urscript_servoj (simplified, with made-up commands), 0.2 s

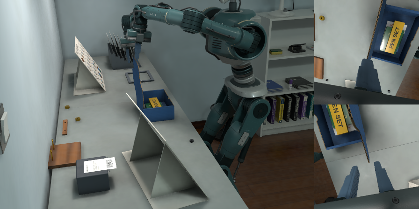R joints 103 38 -100 86 107 -82 -42, 519 -168 240, -1 16 -99, 100 -3 -1, 30. L joints 114 15 -100 78 105 -87 -30, 524 36 320, 16 0 -99, -99 3 -16, 0. Torso joints 416. Base. Camera 768 1681 786, -18 -90 -40, -98 21 -4
right: servoj([1.8049, 0.6696, -1.7493, 1.4958, 1.8756, -1.4395, -0.7410])
right: rq_move(185)
left: servoj([1.9890, 0.2604, -1.7535, 1.3606, 1.8349, -1.5120, -0.5306])
left: rq_move(255)
set_torso([0.416])
set_base([0.000, 0.000, 0.0000])

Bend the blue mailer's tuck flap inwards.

right: servoj([1.8056, 0.6706, -1.7492, 1.4978, 1.8755, -1.4395, -0.7399])
left: servoj([1.9569, 0.2669, -1.7646, 1.3867, 1.8017, -1.4722, -0.5022])
set_base([0.000, 0.000, 0.0003])
